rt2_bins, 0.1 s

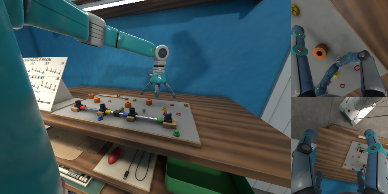R 418 -21 360, 0 0 -100, 0 100 0, 126, tips 0 -73 123, 72 0 123, 0 72 123, -72 0 123. L 534 394 60, 0 2 -100, 86 52 1, 10, tips 0 11 111, 88 0 115, 0 -12 111, -90 0 114. Base. Head 47 19. Camera 141 68 230, 64 69 -33, 73 -68 0

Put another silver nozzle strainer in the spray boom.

0 128 128 128 128 128 128 0 128 128 128 128 128 128 128 128 128 128 128 128 113 124 134 128 128 128 255 128 128 128 127 128 129 128 128 128 129 128 129 128 128 128 128 128
